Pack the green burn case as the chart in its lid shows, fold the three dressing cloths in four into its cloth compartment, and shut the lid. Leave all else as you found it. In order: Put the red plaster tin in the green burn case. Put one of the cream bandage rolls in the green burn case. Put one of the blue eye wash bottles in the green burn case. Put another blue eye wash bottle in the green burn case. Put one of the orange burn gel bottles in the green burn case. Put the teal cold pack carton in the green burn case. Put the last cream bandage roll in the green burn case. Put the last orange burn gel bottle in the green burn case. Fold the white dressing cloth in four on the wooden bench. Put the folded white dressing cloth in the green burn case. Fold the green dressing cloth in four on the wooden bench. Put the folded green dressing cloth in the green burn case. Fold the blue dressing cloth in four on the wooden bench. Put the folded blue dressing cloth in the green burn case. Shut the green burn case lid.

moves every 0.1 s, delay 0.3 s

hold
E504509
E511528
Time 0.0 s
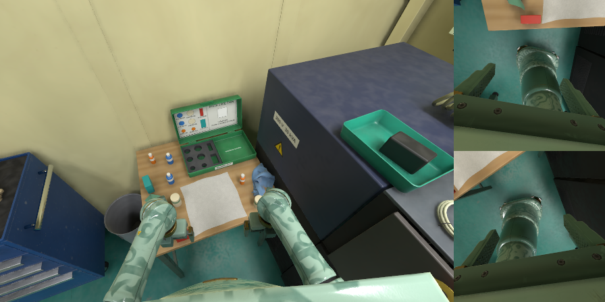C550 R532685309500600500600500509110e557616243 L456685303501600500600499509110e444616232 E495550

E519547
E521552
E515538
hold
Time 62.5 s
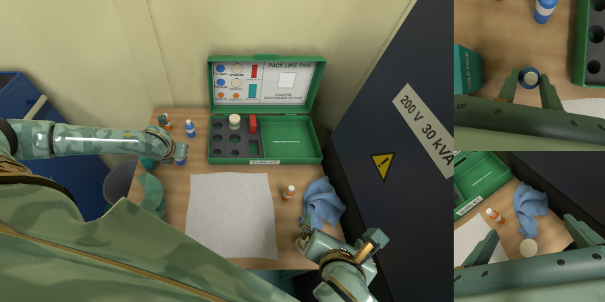C554 R562628283536567565588499452110e556611180 L456650355506589546599501486035e392570306 E529554

L507474505
L512473509e504493509
L518474514
L523477519
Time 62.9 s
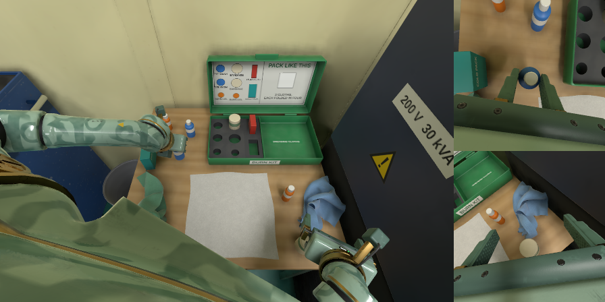C554 R562628283536567565588499452110e556611180 L457642355506589546599501486035e391566307 E529554

L527483524
L528488527
L528494530501499499500
L528498532
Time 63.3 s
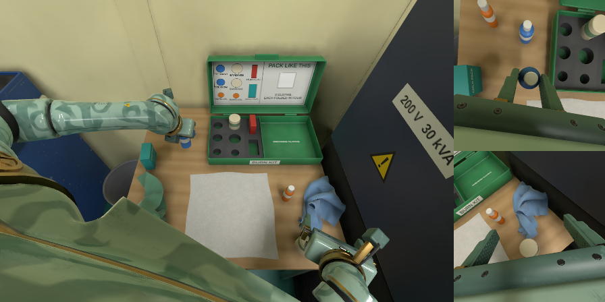C554 R562629283536567565588499452110e556611180 L465632362506589546599501486035e395566311 E529554

L528501533
L527502532
L524505530
L521508527
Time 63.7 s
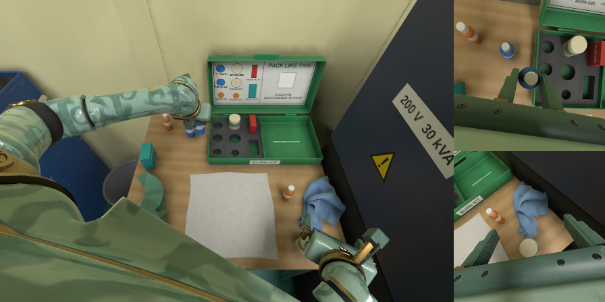C554 R562628283536567565588499452110e556611180 L477630375506589546599500486035e407573317 E529554

L515511524501501499500
L511513521
L507514517
L504513513
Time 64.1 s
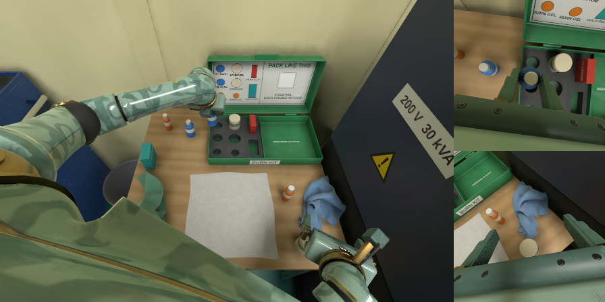C554 R562629283536567565588499452110e556611180 L488633388507588546599500486035e424578323 E529554

L502510509
L501506506
L501503503500500500500
hold
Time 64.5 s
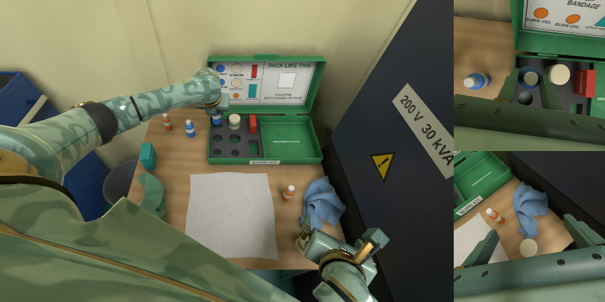C554 R562629283536567565588499452110e556611180 L490638394507588546599500486035e429579324 E529554

hold
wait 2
L500502500
L500505500
L501507500
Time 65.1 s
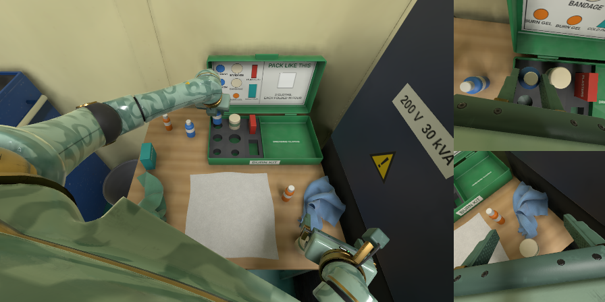C554 R562629283536567565588499452110e556611180 L490640395507588546599500485035e431580324 E529554

L501507500
L500506500
L500505500
L500503500
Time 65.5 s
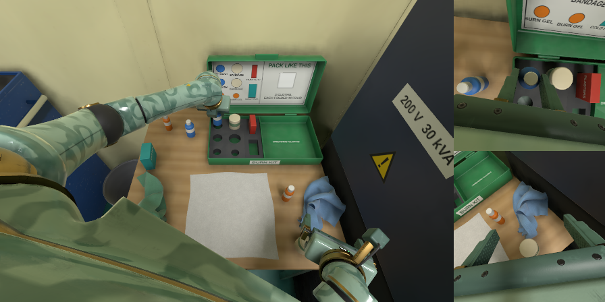C554 R562629283536567565588499452110e556611180 L490642396507588546599499486035e432580324 E529554

hold
hold
hold
L500500499
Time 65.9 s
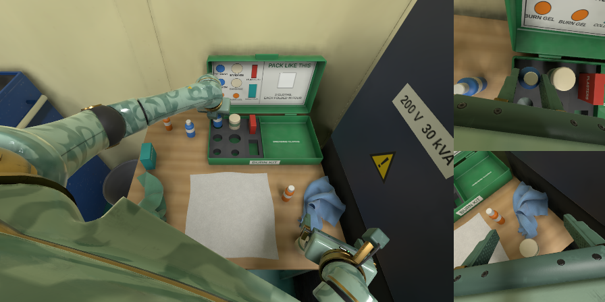C554 R562629283536567565588499452110e556611180 L491644396507588546599499485035e433581324 E529554

L500501499
L500502499
L500503499
L500504499
L500504500
L500502500
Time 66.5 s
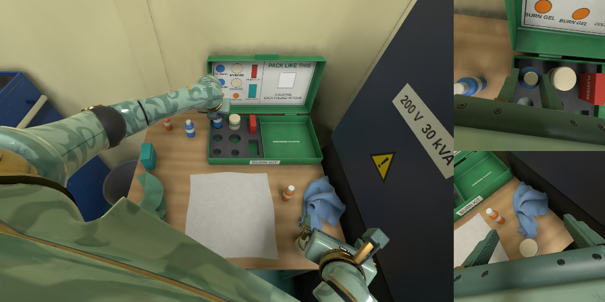C554 R562629283536567565588499452110e556611180 L490645396507588546599500486035e433581323 E529554

L500501500
hold
hold
hold
